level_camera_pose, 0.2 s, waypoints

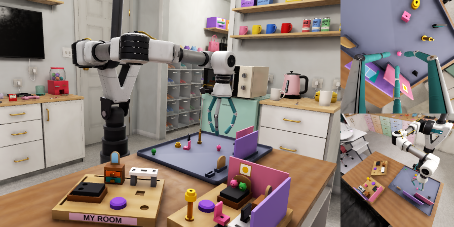R 215 279 1053, 0 100 1, 41 -1 91, 48, tips 0 -30 199, 26 15 199, -27 15 199. Base. Camera 374, 1 20 98, 100 -3 0
R554570513500600501541499591048t500500500i500500500m500500500 B500500500

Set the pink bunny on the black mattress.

R556573516501600500542499591048i500499500
